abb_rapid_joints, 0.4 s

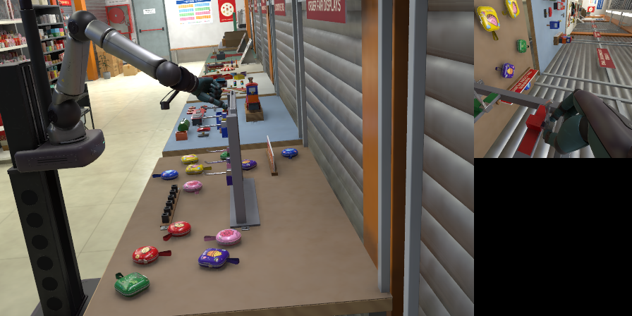R joints 32 31 5 87 -111 -60 7, 650 -120 308, 80 0 -60, 0 100 0, 5, tips 15 32 124, 16 58 126, 7 45 63, -10 43 56, -22 42 51. Torso joints 674. Base. Camera 702 -1714 617, -1 95 -30, 100 -1 -9
MoveAbsJ [31.8,31.4,4.8,86.6,-111.4,-60.5,6.6], vmax, fine, tool0;
g_MoveTo 4.7;
Set_thumb [15.2,31.7,124.2];
Set_index [15.8,57.5,125.6];
Set_middle [6.6,45.2,62.6];
Set_ring [-10.1,43.0,55.9];
Set_little [-21.9,41.9,50.9];
Set_torso [673.8];
Set_base [0.0,0.0,0.0];

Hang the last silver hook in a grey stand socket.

MoveAbsJ [31.9,31.7,4.8,86.9,-111.1,-60.2,6.0], vmax, fine, tool0;
g_MoveTo 9.5;
Set_thumb [15.2,27.4,124.4];
Set_index [15.0,61.4,125.2];
Set_ring [-10.4,42.5,55.9];
Set_little [-21.5,41.9,50.8];
Set_base [0.2,0.1,0.0];
